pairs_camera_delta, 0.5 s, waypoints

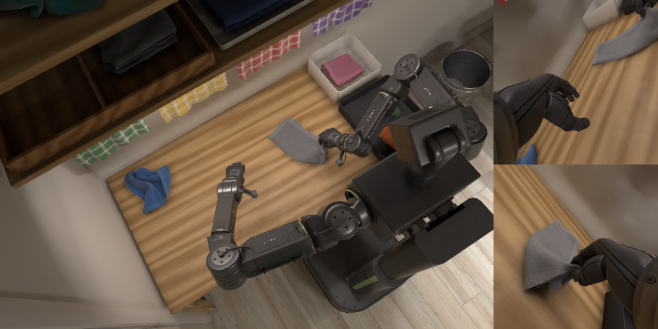R 304 -78 1533, -2 25 97, -71 -69 16, 0, tips 12 38 102, 18 51 107, 3 50 106, -11 42 103, -23 43 92. L -19 50 1446, 10 30 95, -6 95 -29, 42, tips 12 -12 104, 18 -67 105, 3 -67 105, -10 -67 102, -23 -69 92. Base. Camera 2288, -10 -36 -93

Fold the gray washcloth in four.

R: position x=+41 y=+30 z=+14 rotation rx=-0.1 ry=+0.1 rz=+0.0 thumb thumb_x=+4 thumb_y=+24 thumb_z=-14 index index_x=-2 index_y=-23 index_z=-10 middle middle_x=+1 middle_y=-11 middle_z=-6 ring ring_x=+0 ring_y=+1 ring_z=+0 little little_x=+0 little_y=+0 little_z=+0 | L: position x=+0 y=+0 z=+0 thumb thumb_x=+0 thumb_y=+0 thumb_z=+0 index index_x=+0 index_y=+0 index_z=+0 middle middle_x=+0 middle_y=+0 middle_z=+0 ring ring_x=+0 ring_y=+0 ring_z=+0 little little_x=+0 little_y=+0 little_z=+0
